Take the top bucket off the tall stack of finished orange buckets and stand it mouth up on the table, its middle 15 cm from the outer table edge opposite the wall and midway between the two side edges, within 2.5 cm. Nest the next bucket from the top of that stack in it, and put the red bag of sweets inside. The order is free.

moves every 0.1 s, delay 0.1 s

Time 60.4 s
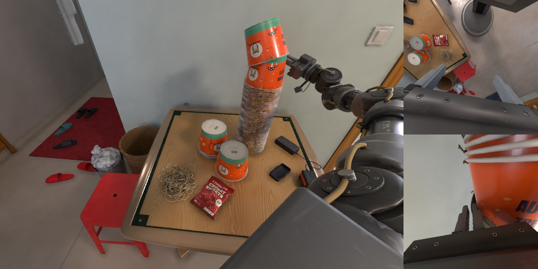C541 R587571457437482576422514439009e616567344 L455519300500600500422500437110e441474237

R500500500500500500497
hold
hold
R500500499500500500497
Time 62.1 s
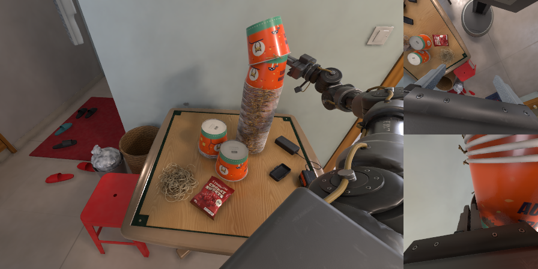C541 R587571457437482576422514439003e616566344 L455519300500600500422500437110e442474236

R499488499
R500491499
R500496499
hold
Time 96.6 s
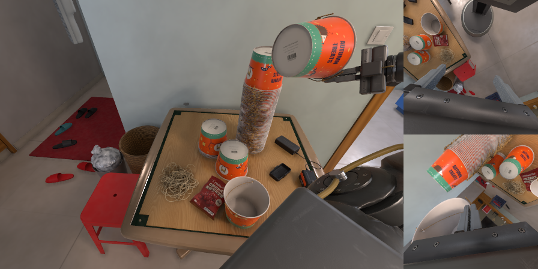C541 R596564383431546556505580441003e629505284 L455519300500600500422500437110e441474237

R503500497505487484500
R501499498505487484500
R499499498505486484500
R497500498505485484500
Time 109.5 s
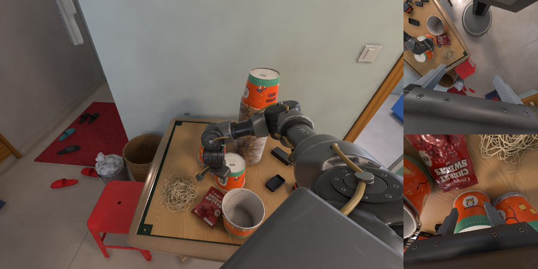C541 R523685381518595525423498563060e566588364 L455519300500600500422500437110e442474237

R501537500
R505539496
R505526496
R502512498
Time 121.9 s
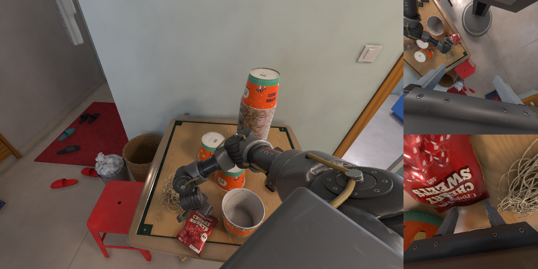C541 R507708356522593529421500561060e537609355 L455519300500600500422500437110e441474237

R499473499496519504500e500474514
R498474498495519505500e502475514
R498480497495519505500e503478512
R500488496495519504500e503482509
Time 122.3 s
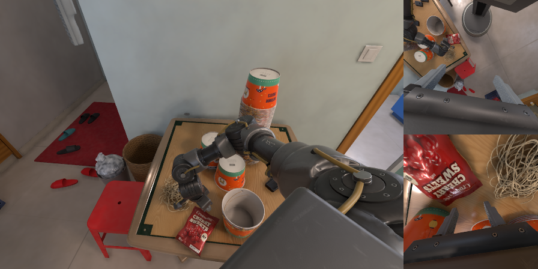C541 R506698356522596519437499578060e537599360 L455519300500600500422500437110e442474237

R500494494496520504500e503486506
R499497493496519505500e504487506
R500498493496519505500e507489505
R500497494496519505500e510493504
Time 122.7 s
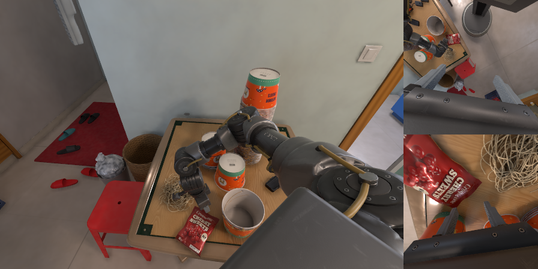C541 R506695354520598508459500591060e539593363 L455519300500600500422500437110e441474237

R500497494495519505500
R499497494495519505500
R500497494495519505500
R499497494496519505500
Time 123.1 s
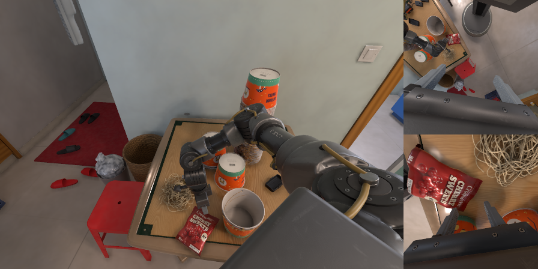C541 R506694351514599498483504599060e544592364 L455519300500600500422500437110e441474237

R500498494496519505500
R499497494496519505500
R499499494496519505500
R500501494496519505500
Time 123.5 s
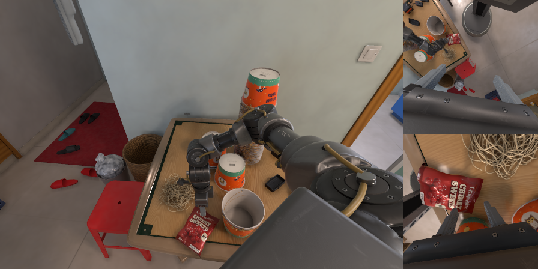C541 R505693349506599490508509599060e551592364 L455519300500600500422500437110e441474237

R501506495496519505500
R502510496495519504500
R501513496495519505500
R501514497496518505500
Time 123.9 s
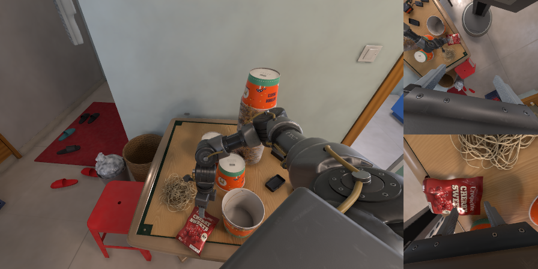C541 R506696347497599484533516593060e558594363 L455519300500600500422500437110e441474237

R501509498498512503500
hold
hold
hold
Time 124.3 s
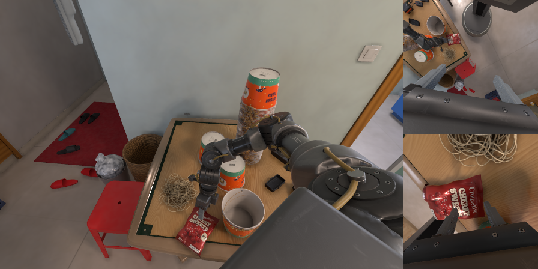C541 R506699347491598482544520587060e563597361 L455519300500600500422500437110e441474236

hold
R500502500500501500500
R501505500
R501507499500502500500
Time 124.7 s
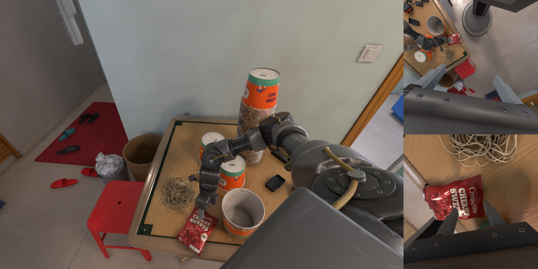C541 R506699347491598482545520587060e563597361 L455519300500600500422500437110e442474237

R501507499
R500506499500502500500
R500506499500502500500
R500506499500502500500
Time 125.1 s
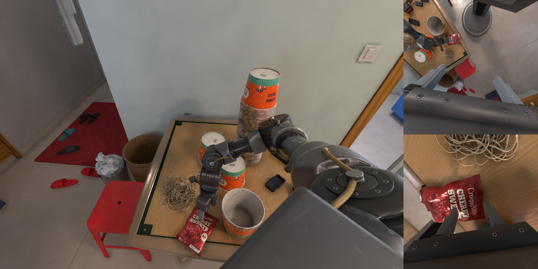C541 R506702346491598482547520586060e563599360 L455519300500600500422500437110e441474237

R501506500500502500500
R501506500500502501500
R501506500
R500507500
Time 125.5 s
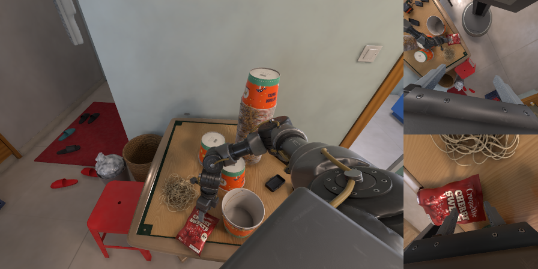C541 R506704346490598482549520585060e563600360 L455519300500600500422500437110e441474237

R500506500
R500506499
R500506500
R500506500
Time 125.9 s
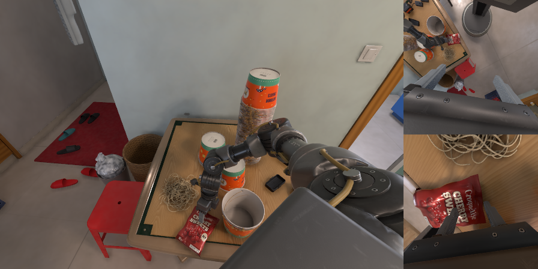C541 R507707346489598482549521585060e563601359 L455519300500600500422500437110e441474237

R500506500
R500507500
R500507500
R500505500
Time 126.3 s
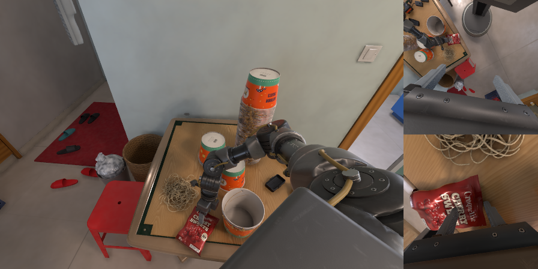C541 R507709346489598482549521585060e562603359 L455519300500600500422500437110e441474237

hold
R500500500
hold
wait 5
R500501500500500499497
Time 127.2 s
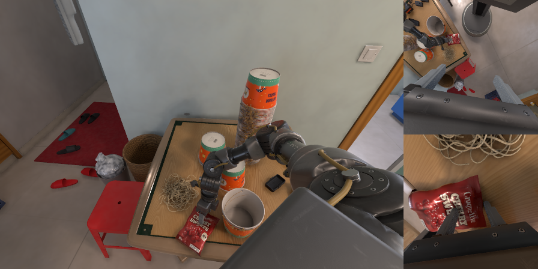C541 R507710346489598482549521585060e562603358 L455519300500600500422500437110e441474237

hold
R500502500500500500497
hold
R500502500500500500497
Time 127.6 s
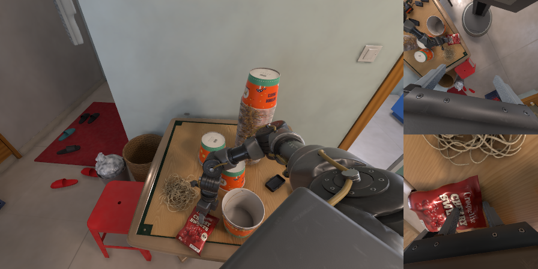C541 R507710346490598482549521585055e562603358 L455519300500600500422500437110e441474237

hold
R500502500500500500497
hold
R500502500500500500497
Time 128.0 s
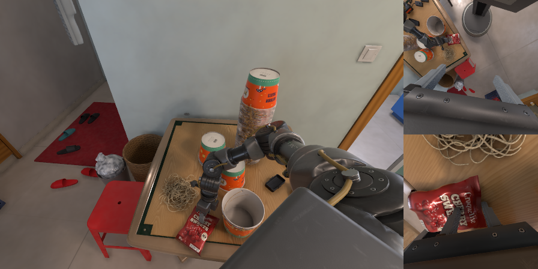C541 R507710347490598482549521585049e562603358 L455519300500600500422500437110e441474237

hold
R500502500500500500497
hold
R500501499500500500497
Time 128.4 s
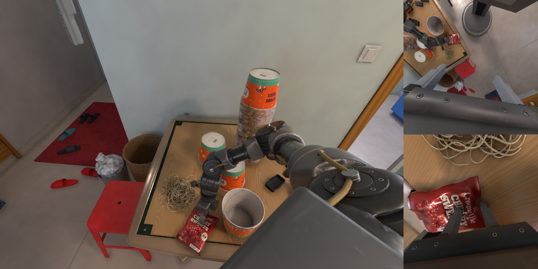C541 R507710347490598482549520585044e561604358 L455519300500600500422500437110e441474237

hold
R500501499500500500497
hold
R500501500500500500497
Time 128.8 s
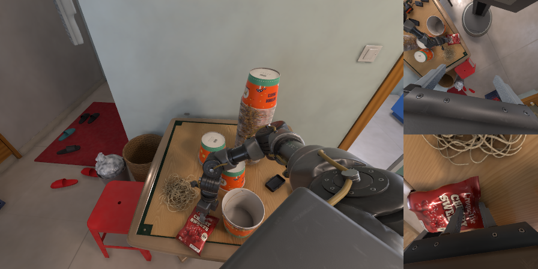C541 R507710346490598483549520585038e562604358 L455519300500600500422500437110e441474237

hold
R500500500500500500497
hold
R500500500500500500497
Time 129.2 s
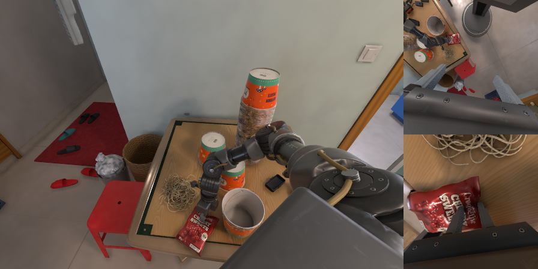C541 R507710346490598483549520585033e562604358 L455519300500600500422500437110e441474237

hold
R500501500500500500497
hold
R500501500500500500497
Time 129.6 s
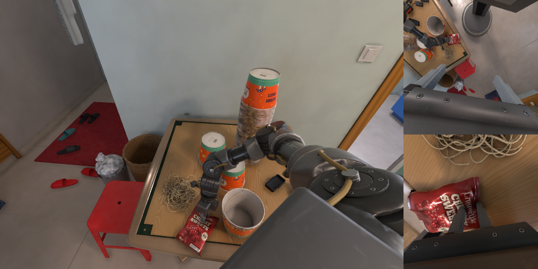C541 R507710346490598482549520585028e562604358 L455519300500600500422500437110e441474237

hold
R500500501500500500497
hold
R500500501500500500497
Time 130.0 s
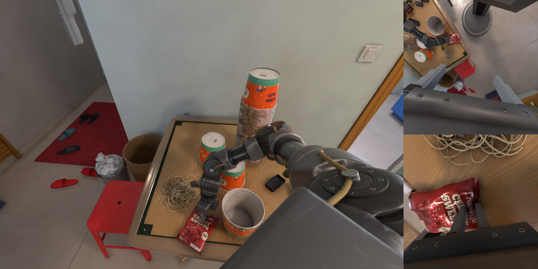C541 R506710346490598482549521585022e562604358 L455519300500600500422500437110e441474237

R501501500
R501501500500500500497
hold
R500501500501500500497
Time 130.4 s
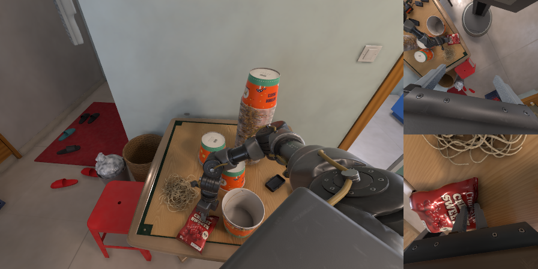C541 R507710346489598482549521585017e562604358 L455519300500600500422500437110e442474237

hold
R500501500500500499497
hold
R500500500500500500497
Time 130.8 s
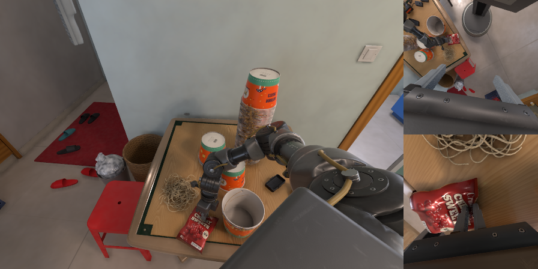C541 R507710346490598482549520585012e562604358 L455519300500600500422500437110e441474237

hold
R500501500500500500497
R500501500
R500501500500500500497
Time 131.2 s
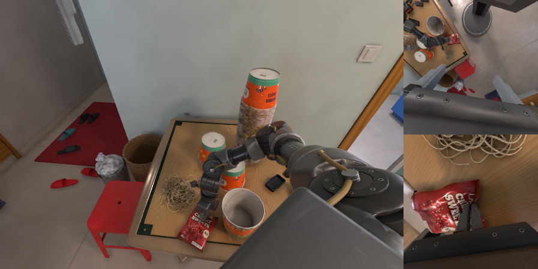C541 R506710346490598482549521585005e562604358 L455519300500600500422500437110e441474237

hold
hold
hold
hold
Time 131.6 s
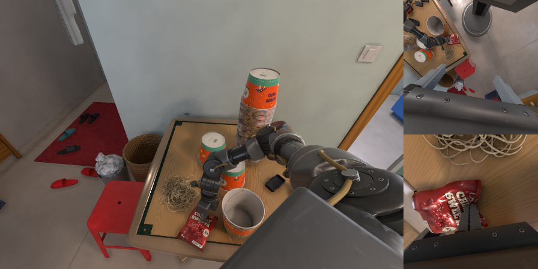C541 R507710346489598482549521585002e562604358 L455519300500600500422500437110e441474237

hold
hold
hold
hold
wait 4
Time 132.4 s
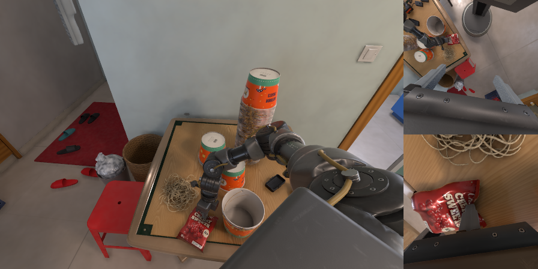C541 R507710347489598482549521585000e562604358 L455519300500600500422500437110e441474237

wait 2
R500498499
R500495499
R500491499
R500488499
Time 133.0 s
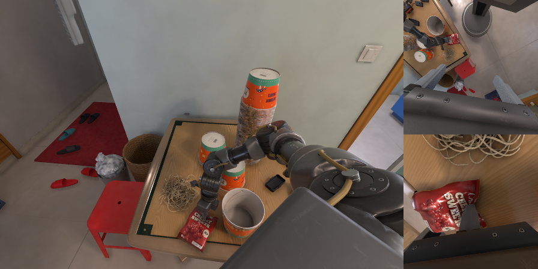C541 R507710347489598482549520585000e562603358 L455519300500600500422500437110e441474237

R499486500
R499486500
R499487500
R500489500
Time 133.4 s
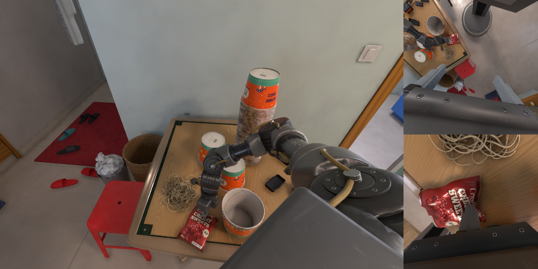C541 R507705346489598482549521585000e564601359 L455519300500600500422500437110e441474237

R500493500
hold
hold
hold
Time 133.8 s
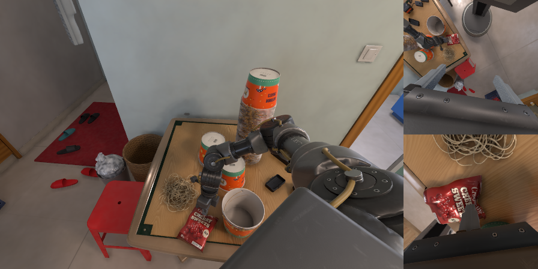C541 R507702346489598482549521585000e564599360 L455519300500600500422500437110e441474237

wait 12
R499498498501492501540
R498496496502484502540
R496494493503479503540
R495493490502478503540
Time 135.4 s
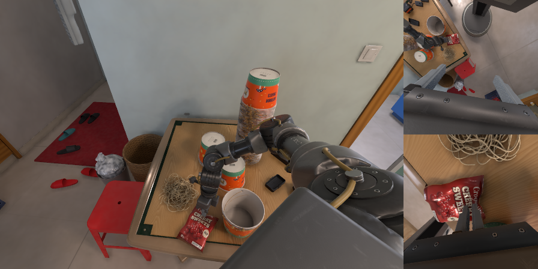C541 R506702346490598482544520587008e564599360 L455519300500600500422500437110e441474237

R494494487502479503540
R493494486502479503540
R492494485502479503540
R492494485502479503538
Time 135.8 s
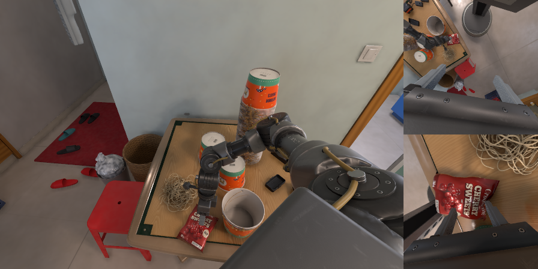C541 R504699342491598483513518597072e561597361 L455519300500600500422500437110e441474237

R493495486502479503500
R494496488502479504500
R495497491502479504500
R497499493502479503500
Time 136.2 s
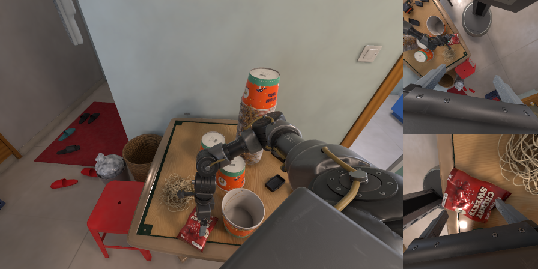C541 R501697336491598483485515598110e558597362 L455519300500600500422500437110e442474237

R499500496502479503500
R500501499502479503500
R500501500502479504500
R500502500502478503500e495496502
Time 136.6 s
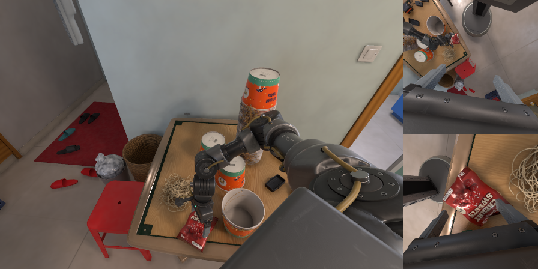C541 R501697335492598483457512590110e556597362 L455519300500600500422500437110e441474237

R500502500503479503500
R499503500503479503500
R500504500502479503500
R500504500502479503500
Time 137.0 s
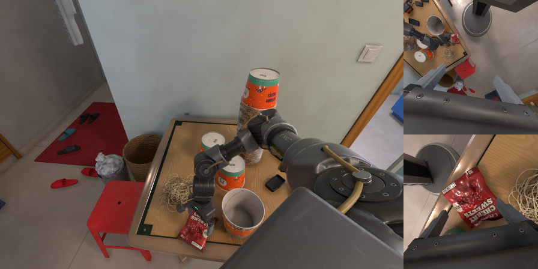C541 R500698335492598485433506574110e554596363 L455519300500600500422500437110e442474237

R500504500502479504500
R500503500502480504500
R500502500501487502500
hold
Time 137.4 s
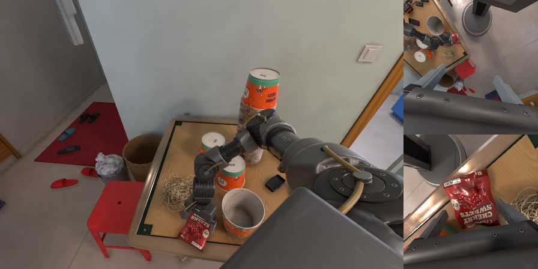C541 R501699335492599485415501553110e554596363 L455519300500600500422500437110e442474237

hold
R500500500
hold
hold
R500502499
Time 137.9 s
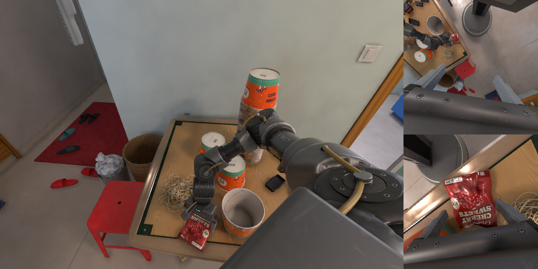C541 R501700335492599485413501549110e553595363 L455519300500600500422500437110e442474237

R499504499
R499506499
R499506499
R500507499
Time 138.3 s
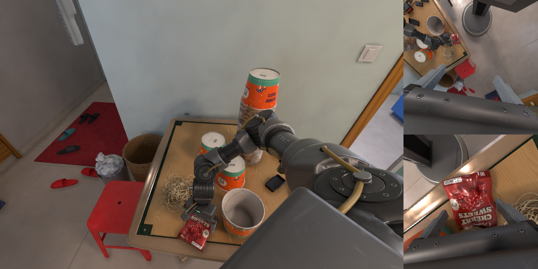C541 R500701335492599485413501549110e553596362 L455519300500600500422500437110e442474237

R500507499
R500506499
R499506499
R499506499
